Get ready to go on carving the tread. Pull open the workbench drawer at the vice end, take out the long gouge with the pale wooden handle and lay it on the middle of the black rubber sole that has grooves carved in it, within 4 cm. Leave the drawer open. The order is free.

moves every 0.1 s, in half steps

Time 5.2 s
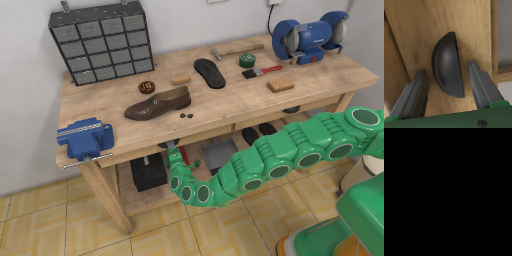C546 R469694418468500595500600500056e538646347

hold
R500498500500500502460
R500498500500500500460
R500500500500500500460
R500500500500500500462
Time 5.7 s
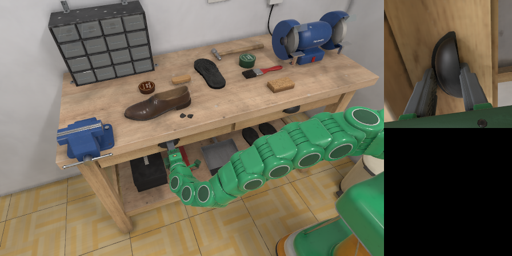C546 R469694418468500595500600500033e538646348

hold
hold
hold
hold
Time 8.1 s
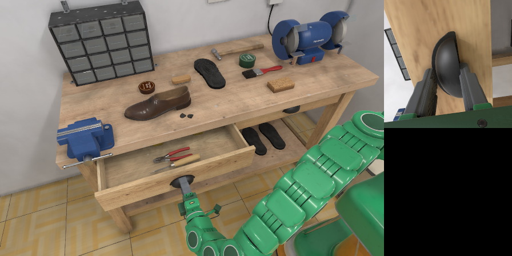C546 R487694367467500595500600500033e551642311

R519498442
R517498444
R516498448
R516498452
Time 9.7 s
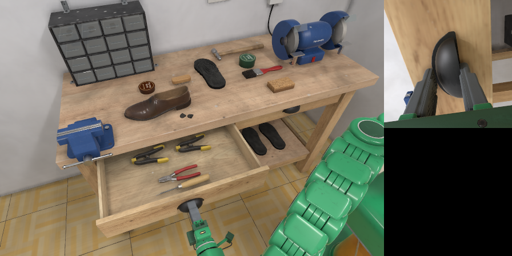C546 R495694344468499595500600500033e558644295

hold
hold
R500500500500500500500
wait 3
R500500500500500500519
hold
hold
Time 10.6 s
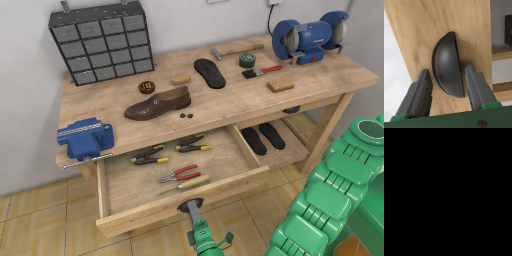C546 R495694344468499595499600501052e558644295

hold
R500498496
R504496484500498498500e504494482
R509492471e508482467
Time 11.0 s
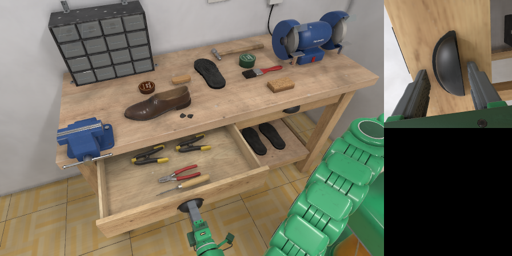C546 R495694342467499594500600501052e558643294

R517486462492498497500e515460455
R518480464484498496500e523440458
R513476479480498496500e526438481
R509480495480498496500e525440491
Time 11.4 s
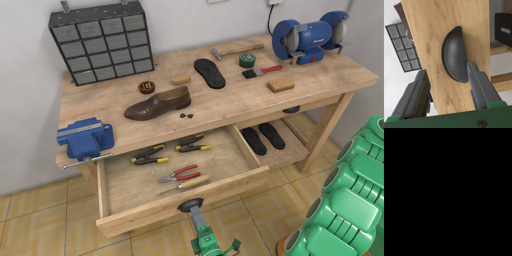C546 R498690335465509593503600491052e563632286

R506480503482498498500e522438484
R506480501480496498497e521434476
R506476501478496497500e522428470
R506476501478496497500e518428468
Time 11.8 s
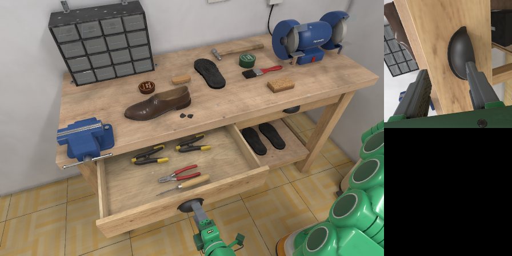C546 R499686336463523590505597477049e568618282

R506474501478496497500e516426470
R508470501474496495500e513414475
R510468501468496494500e514402488
R512466503464494494500
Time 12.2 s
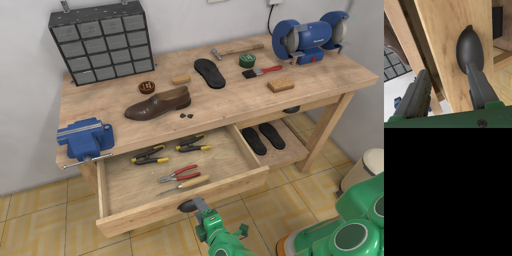C546 R501679337460541582509591459049e571600277

R513468510464494494500
R512468518464494494500
R509472523462494494497
R510478533462494494500
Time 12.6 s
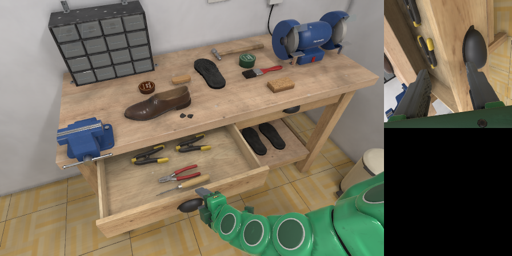C546 R504673340459564565515575436049e574579285

R509480541464494496500
R510488554464494496500
R509494563462492494500
R506494565464492494500
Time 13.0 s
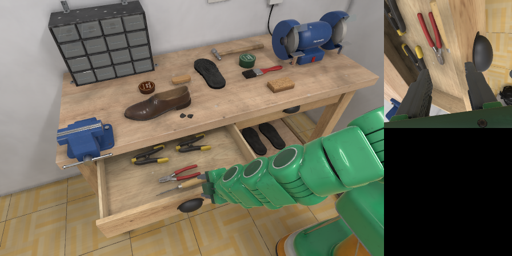C546 R505671350458578546520558421046e573563311

R508498567466494494500
R507502561468494496500e501470665
R508504555472494497500e508484654
R508504551474496495500e515496649
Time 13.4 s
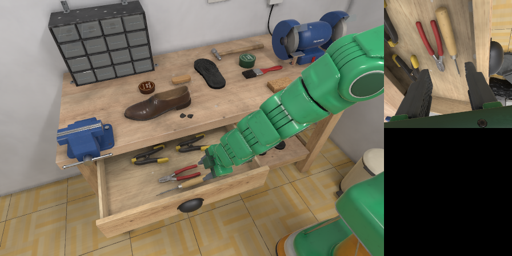C546 R507670365459589521527533410046e573556346

R507512545474496495500e517512643
R503522541472496497500e518530635
R502532536474494497500e518546623
R501552524476494497500e512564602
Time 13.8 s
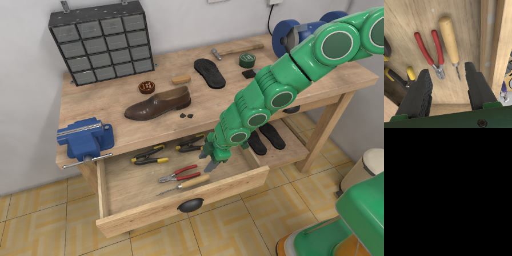C546 R508675374462593501531513406046e577562376

R501564508478496497500e505576575
R500550502486498498500
R500528502492498501500
R500514500
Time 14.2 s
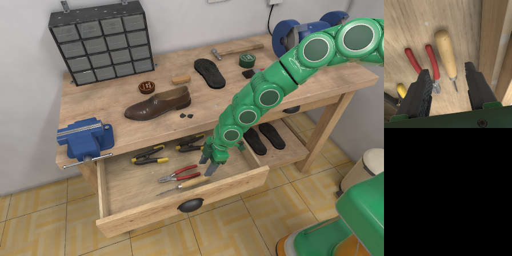C546 R508686375464592488533501406046e579575388

R500504500500500500500
hold
hold
R493506495
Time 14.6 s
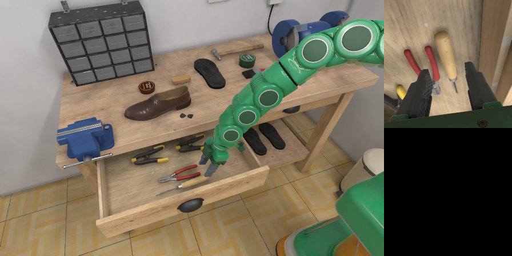C546 R508687375464592488533501406046e579575388

R483514492498500500495
R471524487
R460532481496500502493
R456534481
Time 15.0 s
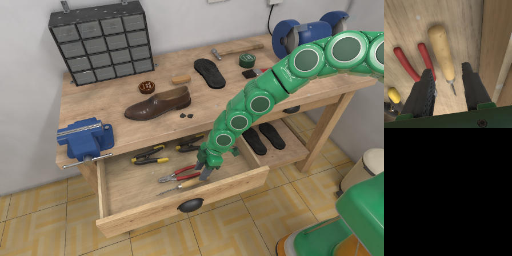C546 R503691373464592486534499406038e574582386

R460536483498498502500
R467536488
R479536491e472528483
R484528496502502502500
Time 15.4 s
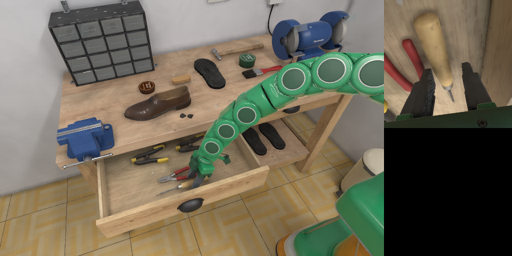C546 R496700369464592484535497406039e568591380

R490522499
R494516499
R496510500
hold
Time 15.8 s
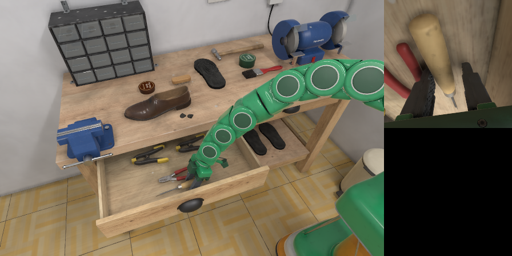C546 R494704369463592484534498406039e566594379

hold
R502500500500500500461
hold
hold
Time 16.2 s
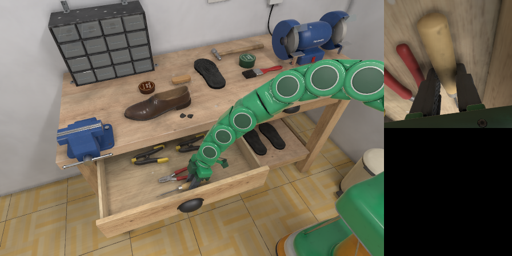C546 R494704369463592484534498406024e566594379

hold
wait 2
R500490500
R500474500
R498452502
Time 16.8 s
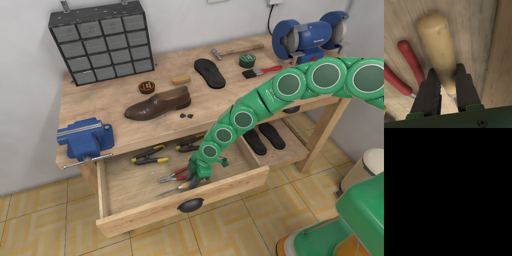C546 R494703369463592485534498406023e566592379

R499432506
R507412511498504500500
R514402516498510500500
R526404521498516500500
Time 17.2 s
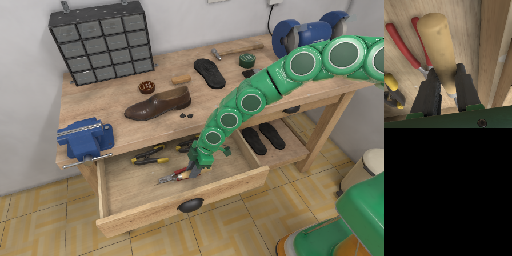C546 R496684371462591486530498405023e571577382

R535404526500522500500
R539404531500524500500
R539408531498526498500
R538408537498528498500
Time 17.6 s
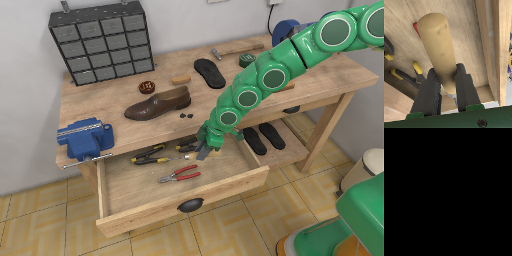C546 R504664378460591494512498401023e582558382

R537412543500528498500e555432498
R536418555500530500500e552440502
R533428564500534500500
R527442576500536498500
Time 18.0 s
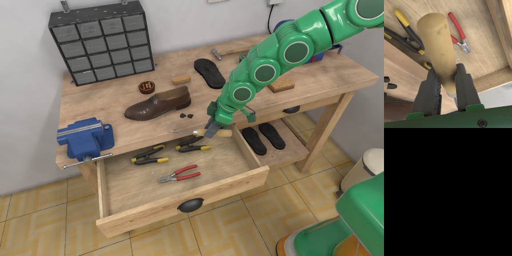C546 R512646389459591503489498401023e593544382

R522452585500536498500
R515466590500536500500
R511478592502536500500
R509486596502538498500
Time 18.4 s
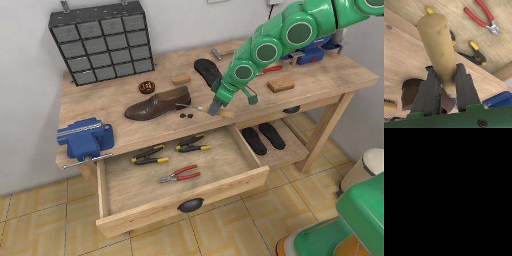C546 R516639409462592513463498407023e595540385

R506492601502538500500
R502496603502536500500
R502502601502536500500
R502502601502538500500
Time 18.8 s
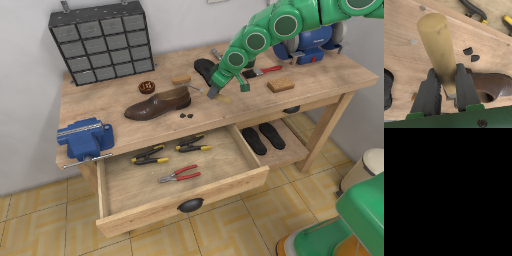C546 R517638431468592523439499421023e591542392

R504498601502538500500
R504500599502536500500
R502500601504536500500
R504504603504536500500
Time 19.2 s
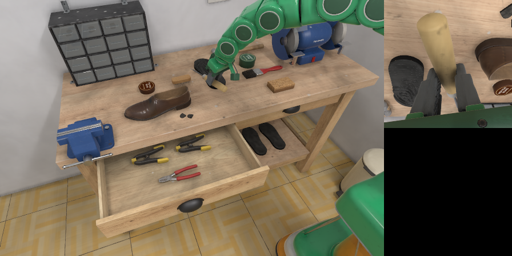C546 R518638453476592531419499441023e585547399

R503506607502536500500
R506514605502532500500
R504518603504526500500
R502528601504520500500
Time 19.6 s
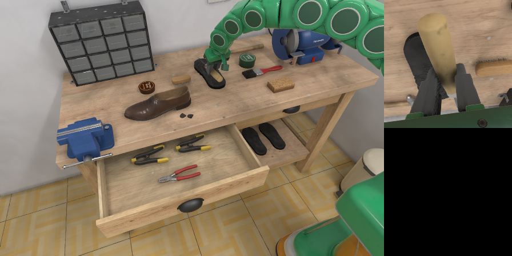C546 R519641476485592536408500461023e579557411

R503540595502516500500
R502548589e480578550
R503550581e483576544
R500544564
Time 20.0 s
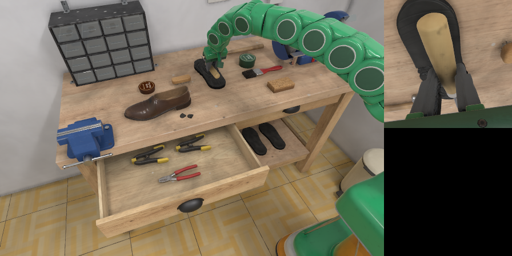C546 R519649493488592537405500468023e574573423

R500538548
R500520534504500502500
R502516520
R501508510
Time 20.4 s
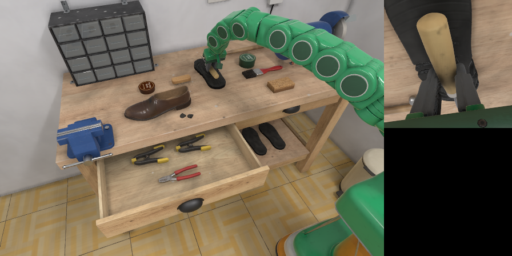C546 R520656503487591538405500468023e572582428

hold
hold
hold
R500502500
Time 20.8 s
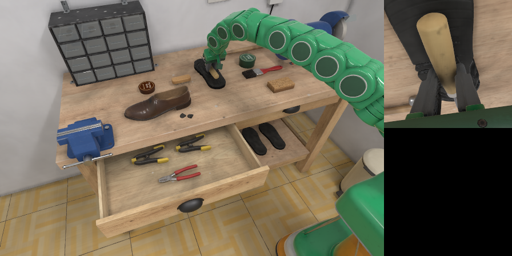C546 R520657504487591539405500468023e572582428

R500506500
R500510500
R500510500
R500510500
